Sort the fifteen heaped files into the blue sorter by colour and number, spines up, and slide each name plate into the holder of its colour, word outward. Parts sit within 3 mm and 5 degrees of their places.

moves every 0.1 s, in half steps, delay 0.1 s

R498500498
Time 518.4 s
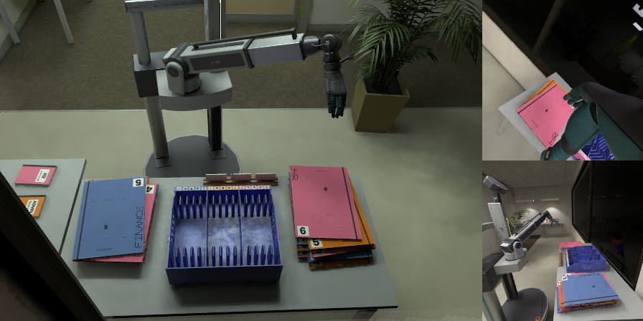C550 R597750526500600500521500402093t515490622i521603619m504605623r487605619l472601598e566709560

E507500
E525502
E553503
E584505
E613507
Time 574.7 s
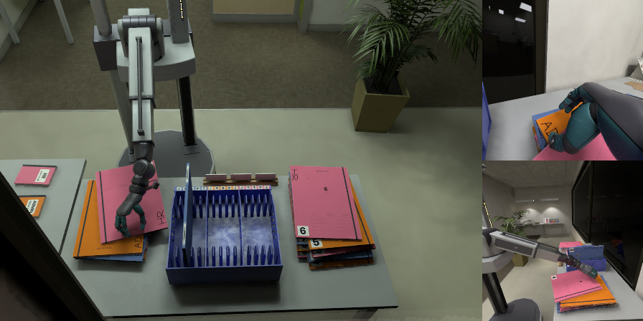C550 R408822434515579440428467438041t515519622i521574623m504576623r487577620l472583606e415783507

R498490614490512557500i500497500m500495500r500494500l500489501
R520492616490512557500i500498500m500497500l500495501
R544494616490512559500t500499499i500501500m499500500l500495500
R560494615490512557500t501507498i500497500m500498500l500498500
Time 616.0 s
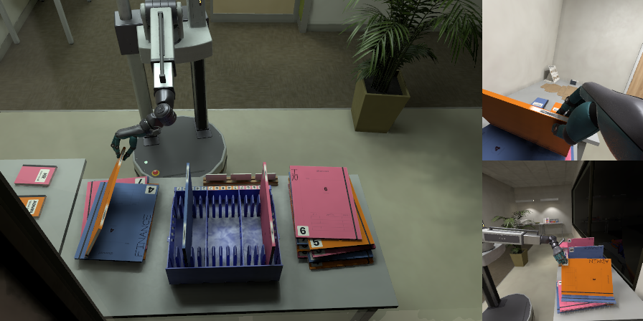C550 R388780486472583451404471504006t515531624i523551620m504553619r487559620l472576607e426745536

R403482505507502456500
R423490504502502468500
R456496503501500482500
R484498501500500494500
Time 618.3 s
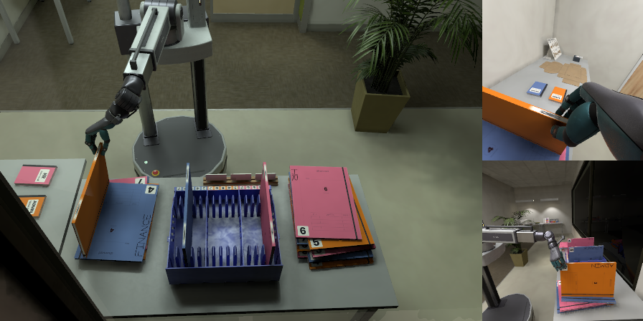C550 R373778487493588453400495505015t515527623i523556620m504558620r487563620l472580607e406735537

R499500482502498502500i500498500l500497500
R497498454506494504500i500497500l500497501
R496498425507490509500l500496501
R495498409509488511500i499498500
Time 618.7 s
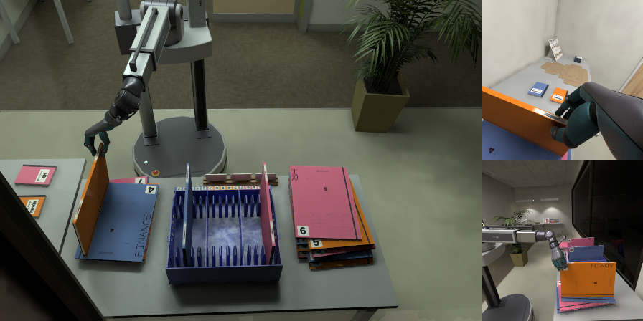C550 R373778481493589455400493502015t515526624i523553620m504558620r487564620l472577607e406735528

R495496403509488513500
R497496402509488513500l500498500
R497496410509488511500l500498500
R498496422507488509500l500497500
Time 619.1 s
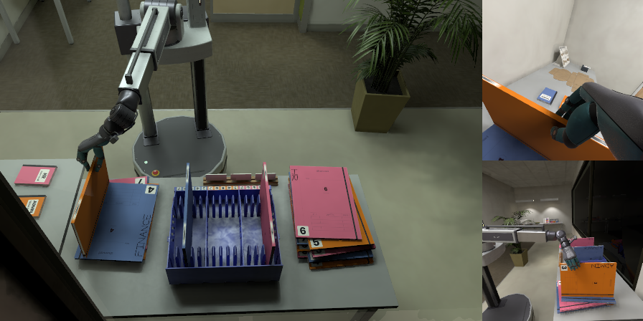C550 R371777461489592461401485492014t515526624i522552620m504558620r487564620l472574608e406735508

R498498444504492506500l500497500
R500500472l500497500
R500500494l500497500
hold
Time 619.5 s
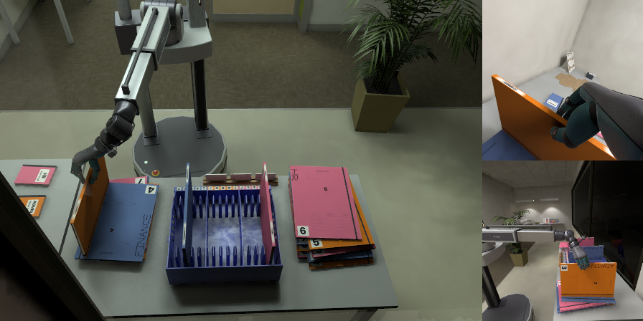C550 R371777452487592464403481488014t515526624i522552620m504558620r487564620l472570608e405736501

hold
hold
Rt501511499i499503501m500502503r500508500l501505500
Rt505532489r501512501l501516498
Rt506537484i498502501r501518502l502516497
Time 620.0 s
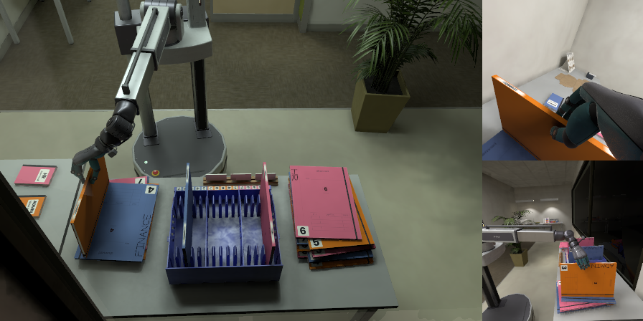C550 R371777452487592463403481488012t516530623i522554621m504559621r487567620l472571608e405736502

Rt507538477i498497499r501518501
Rt506536473i498490498r499518500l499507498
Rt506534471i499488497m501497499r498518498l497505498
Rt505533470i500486497m501492498r498517497l497505498
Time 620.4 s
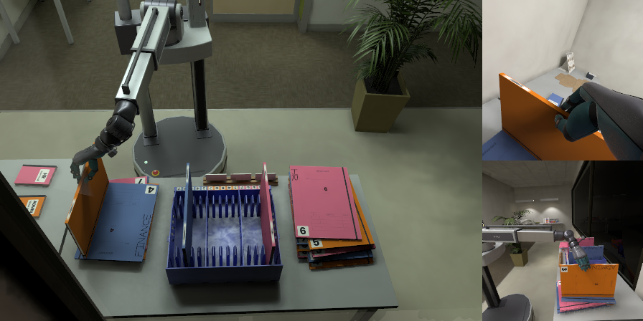C550 R371777452487592463403481488003t519548617i520567623m504564624r488590621l473587605e405736502

Rm501489496r498517496l498507497
Rt504531471r498517494l497511495
Rt503530473r498517493l497512494
Rt502530474r499516492l497511494
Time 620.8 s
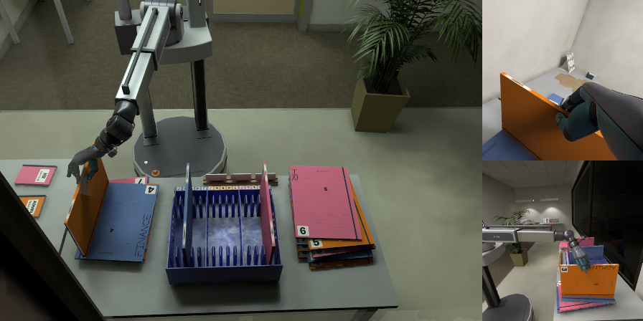C550 R371777452487592463403481488002t519549616i520569623m504565624r485611616l469597601e405736502

hold
R502494500
R508470501
R518440503
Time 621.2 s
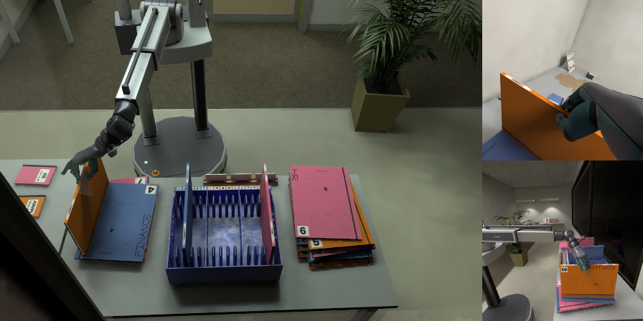C550 R371776452487592463403481488003t518549616i520569623m504565624r484624609l467605596e406734502

R545416509500498500500
R573404514
R589402517
R593402517
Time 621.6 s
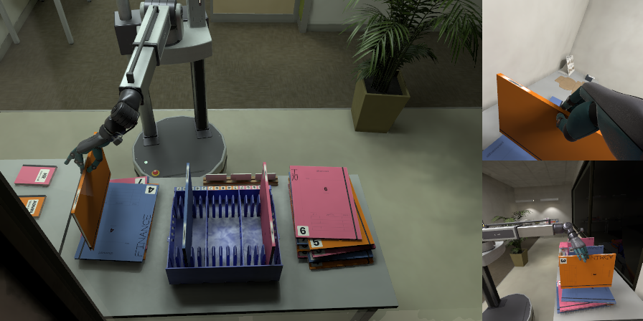C550 R382759454487592463403481487003t518549616i520569623m504565625r484624609l467605596e417718504

R593402517502498500500
R591404517
R591404517500498498500
R593406517
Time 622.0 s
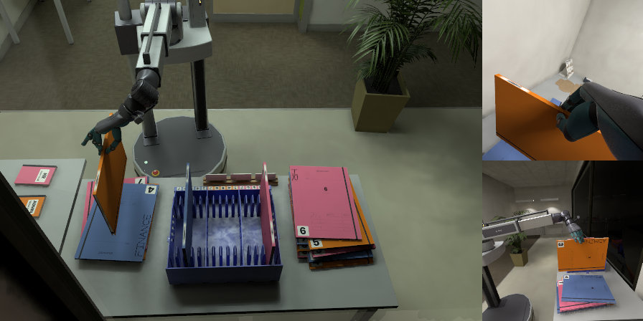C550 R402739457487592464403481486003t518549616i520569623m504565625r484624609l467605596e433701508

R599414517500498500500
R607426518500498500500
R615444521
R623462521500498498500
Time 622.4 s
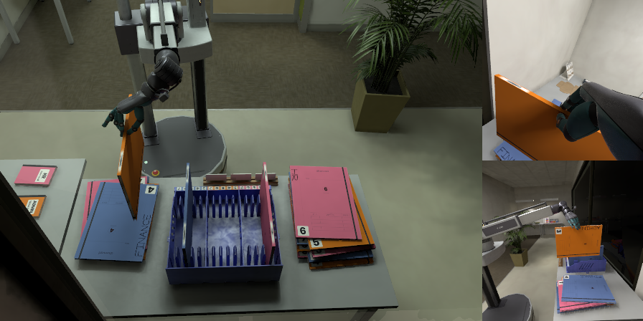C550 R423722461488592463403482485003t518549616i520569623m504565625r484624609l467605596e453687511

R627480522
R629492522500496500500
R631498522
R631500524500498498500
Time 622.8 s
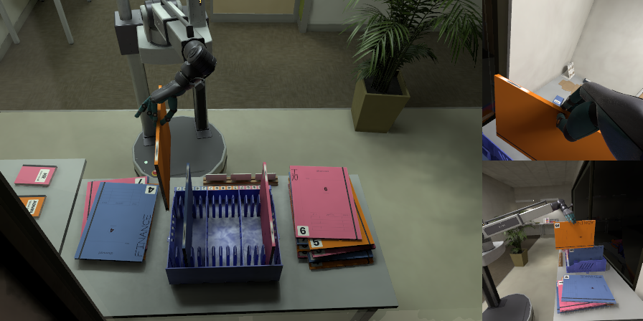C550 R450719466489592463403481483003t518549616i520569623m504565625r484624609l467605596e476685515

R629500524502498498500
R625498521
R609498518500498498500
R583500514500498498500
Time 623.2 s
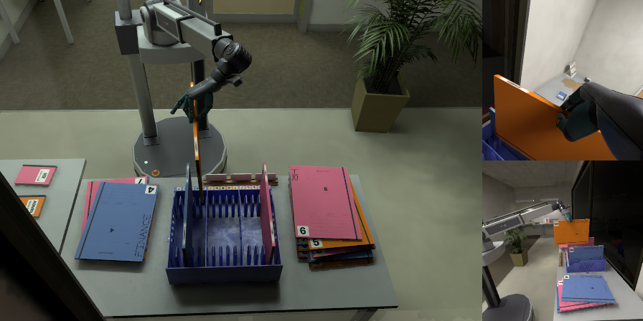C550 R474719470489592463403482482003t518549616i520569623m504565625r484624609l467605596e493685518

R546500507
hold
hold
hold
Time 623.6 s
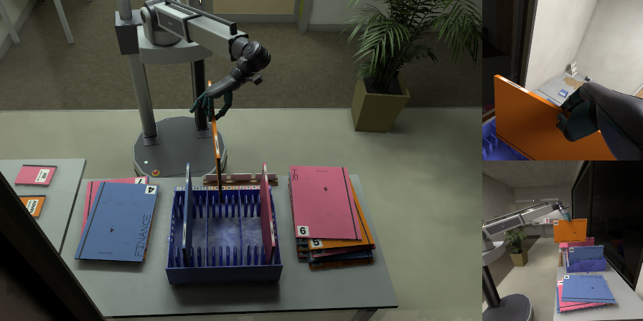C550 R486719472490592463403483482003t518549616i520569623m504565625r484624609l467605596e503684519

R498496500
hold
R496496500
R496496500
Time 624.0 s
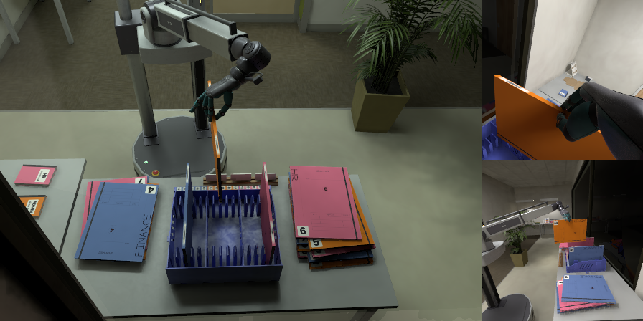C550 R486719472491592463403483481003t518549616i520569623m504565625r484624609l467605596e503684519

R496496500
hold
hold
B503501500
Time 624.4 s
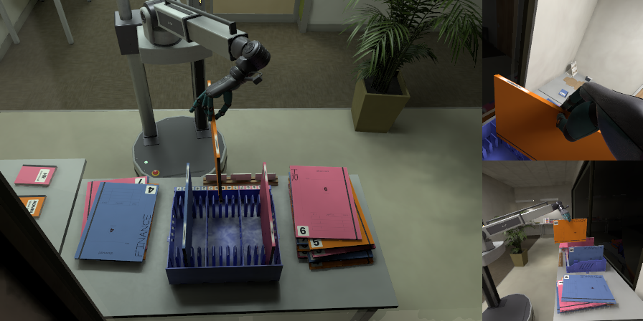C550 R486719472491592463403483481003t518549616i520569623m504565625r484624609l467605596e503684519

B513504500
B526509500
B539514500
B549518500
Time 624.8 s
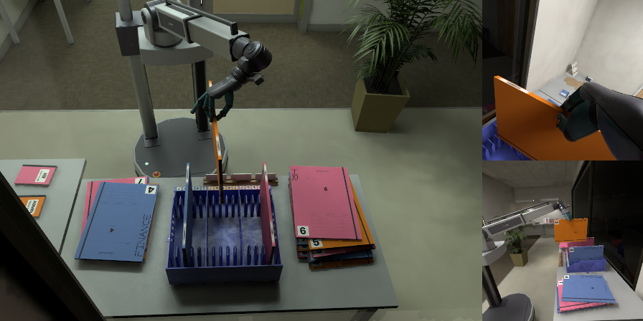C550 R489718466491592463403483481003t518549616i520569623m504565625r484624609l467605596e509684510

B553519500
B553519500
B549517500
B540514500
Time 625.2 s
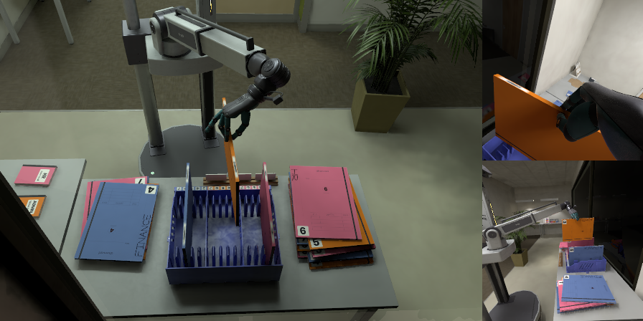C550 R502719445491592463403483481003t518549616i520569623m504565625r484624609l467605596e521684491

B528510500
B515506500
hold
hold
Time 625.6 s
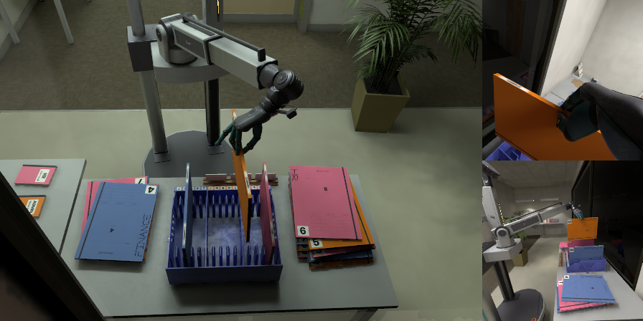C550 R508719436491592463403483481003t518549616i520569623m504566625r484624609l467605596e525684484

hold
hold
hold
hold
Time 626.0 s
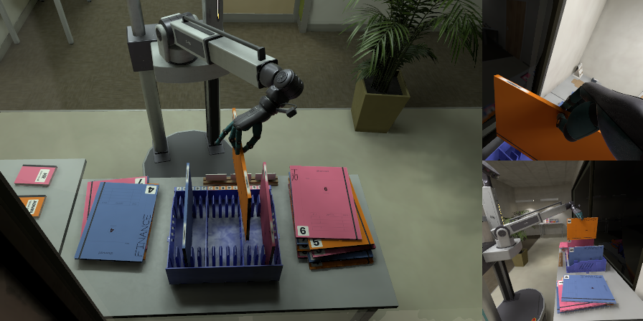C550 R507719437491592463403483481003t518549616i520569623m504566625r484624609l467605596e525684484

hold
hold
hold
hold
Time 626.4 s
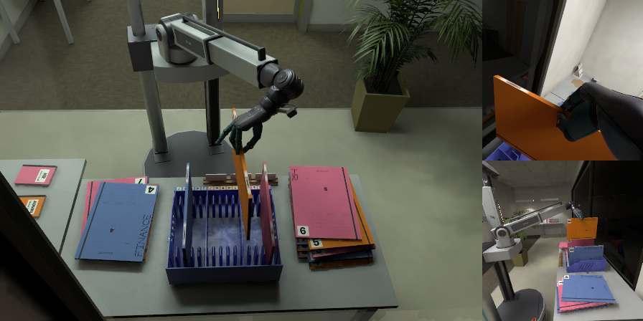C550 R508719437491592463403483481003t518549616i520569623m504566625r484624609l467605596e525684484

hold
hold
hold
R498498498
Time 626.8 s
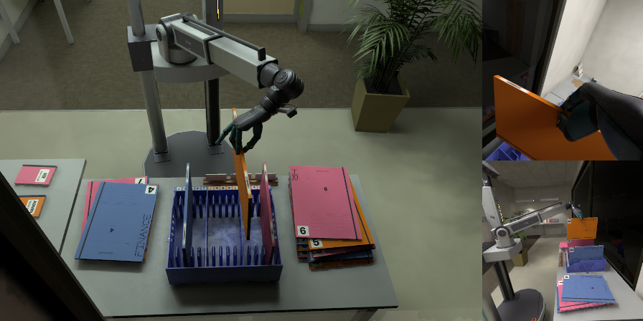C550 R508719437491592463403483481003t518549616i520569623m504566625r484624609l467605596e525684484

hold
hold
R496498500
hold
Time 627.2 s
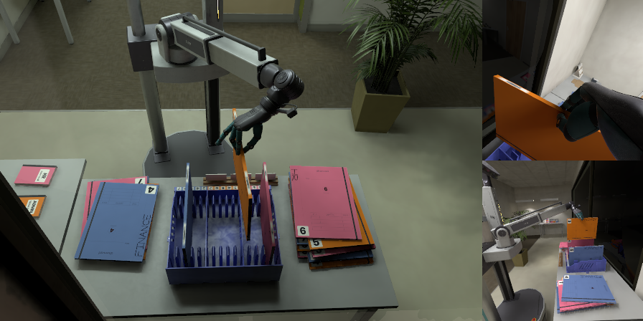C550 R508719437491592463403483481003t518549616i520569623m504566625r484624609l467605596e525684484

R498498500500506502500
R500498500498510504500
R502498500498512504500
R502498500498512504500
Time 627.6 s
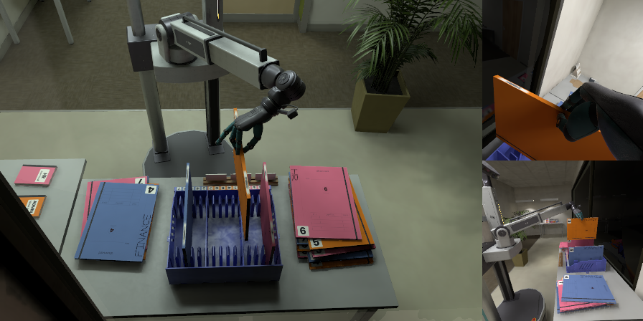C550 R508719437487592463403481486003t518549616i520569623m504566625r484624609l467605596e527685483

hold
hold
hold
R496502500
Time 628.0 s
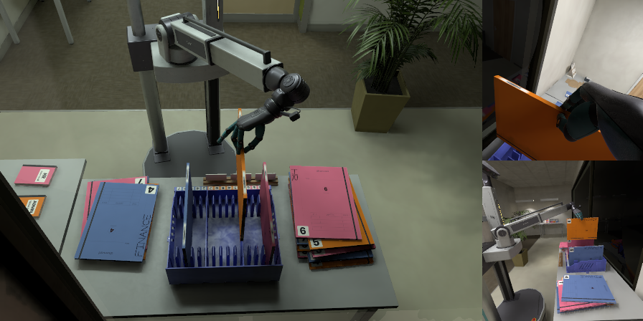C550 R508719437484591463403479490003t518549616i520569623m504566625r484624609l467605596e529685482

R498532502
R498566502
R498590500
R496596500
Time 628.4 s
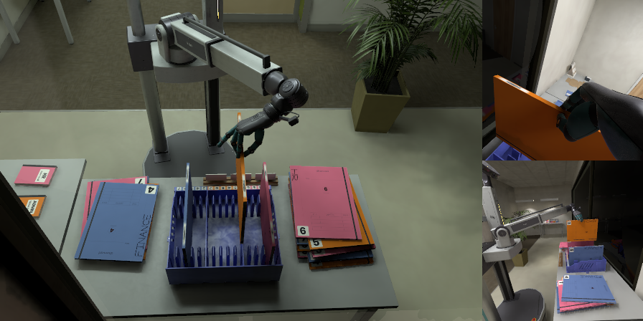C550 R508728437484591462403479490003t518549616i520569623m504566625r484624609l467605596e529696482

R498598502
R498596504
R498582502
R496564500
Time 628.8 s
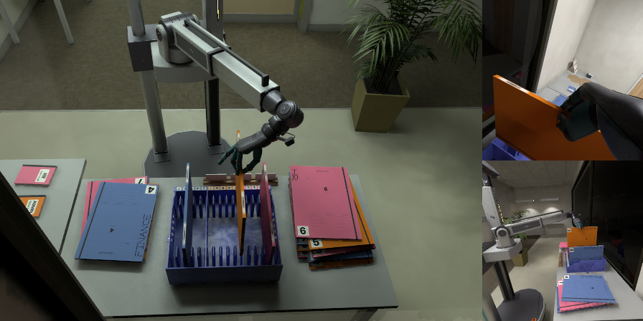C550 R508749437484591462403479490003t518549616i520569623m504566625r484624609l467605596e528714483

R496550494
R499544488
R499542484
R499544484
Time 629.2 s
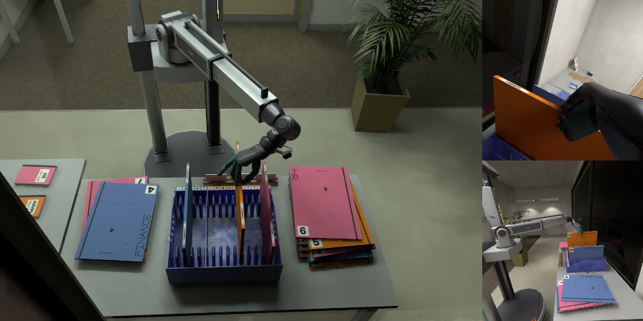C550 R508761436484591463403479490003t518549616i520569623m504566625r484624609l467605596e529723481

R499550490
R498558498
R498566504
R497570508
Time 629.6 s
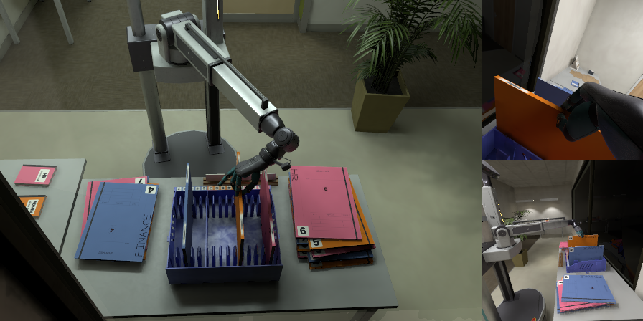C550 R508772434484591463403479490003t518549616i520569623m504566625r484624609l467605596e529734480

R498564506
R498550504
R498528502
hold
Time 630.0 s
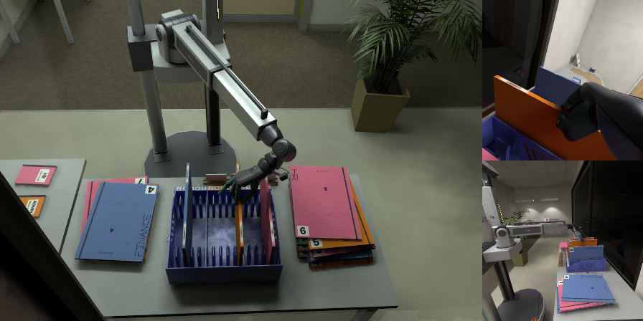C550 R508785435484591462403479490003t518549616i520569623m504566625r484624609l467605596e529744481

hold
Rt492490505i500501500m500507500r499512490l497509493
Rt491484507m500509499
Rt490478508i500501500r499511490l497508493
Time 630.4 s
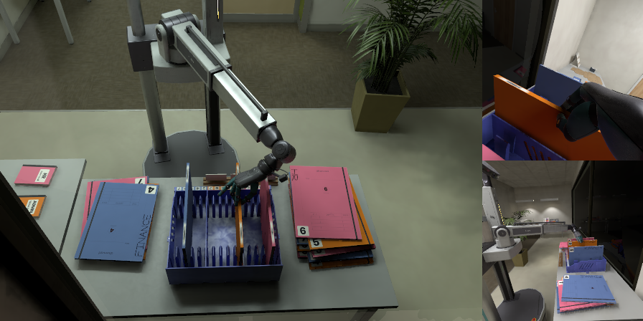C550 R508785435484591462403479490007t516547617i520569624m504568624r484630605l466610593e529744481

Rt494485505m500504500r499508491l498505495
R498502498t500503499m500498501r499506493l499504496
Rt503512496i501501500m500496501l499504495
Rt503512496l499504495
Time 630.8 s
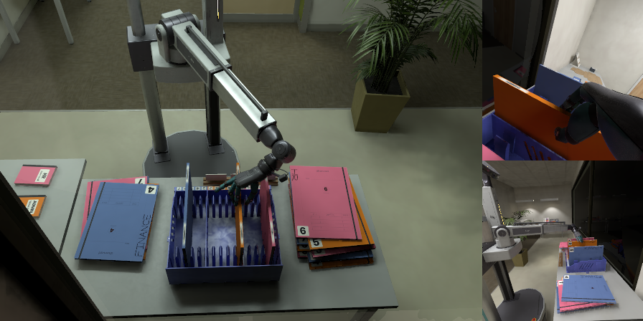C550 R508786435484591463403479490023t508533623i520570624m504573625r483641594l463617586e529744481

Rm500498500l498503495
Rt501503498i500498500l499502497
Ri499498500
Rt500502499
